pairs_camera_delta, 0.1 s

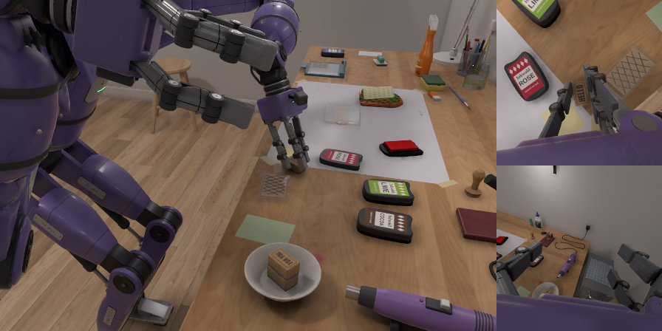R 14 -100 390, 95 29 14, -3 53 -85, 128. L 123 -20 983, 31 93 20, -71 36 -60, 29. Camera 533, 0 -85 -52

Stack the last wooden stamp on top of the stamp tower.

R: position x=+0 y=+0 z=+0 | L: position x=+0 y=-3 z=-2 grip=-29
